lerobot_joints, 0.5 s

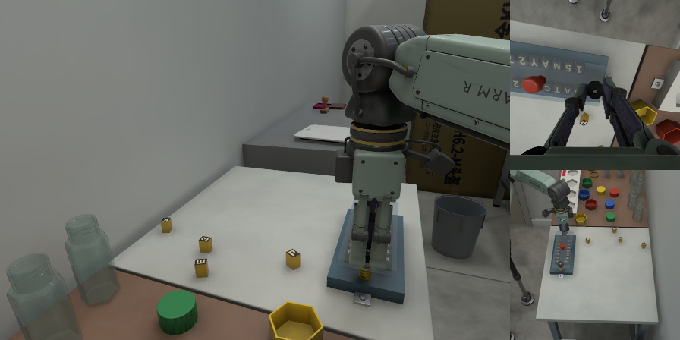R joints -114 104 63 132 61 100 130, 450 213 69, 0 0 -100, -43 90 0, 26. Torso joints 475. Base. Camera 319 585 332, 62 -70 -36, -76 -65 -5
{"j1.pos": -113.5, "j2.pos": 104.1, "j3.pos": 62.6, "j4.pos": 131.9, "j5.pos": 61.1, "j6.pos": 99.8, "j7.pos": 129.8, "grip.pos": 21, "t1.pos": 475.1, "forward.pos": 0.0, "left.pos": 0.0, "turn_left.pos": 0.0}

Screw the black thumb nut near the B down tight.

{"j1.pos": -110.1, "j2.pos": 98.3, "j3.pos": 60.3, "j4.pos": 132.1, "j5.pos": 63.2, "j6.pos": 105.7, "j7.pos": 162.9, "grip.pos": 34, "t1.pos": 475.6, "forward.pos": 0.0, "left.pos": 0.0, "turn_left.pos": 0.0}
